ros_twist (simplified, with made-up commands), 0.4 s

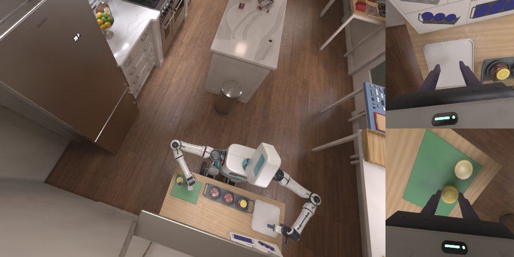R 276 -360 129, 0 0 -100, -94 -34 0, 56. L 410 398 212, -1 0 -100, -1 -100 0, 62. Base. Camera 397 -417 1704, -38 -4 -92, -28 96 8

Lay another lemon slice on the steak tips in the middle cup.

right_twist: {linear: {x: 0.031, y: 0.140, z: 0.108}, angular: {x: 0.00, y: 0.00, z: 0.00}}
right_gripper: {position: 0.054}
left_twist: {linear: {x: 0.000, y: 0.000, z: 0.000}, angular: {x: 0.00, y: 0.00, z: 0.00}}
left_gripper: {position: 0.062}
cmd_vel: {linear: {x: 0.000, y: 0.000}, angular: {z: 0.000}}
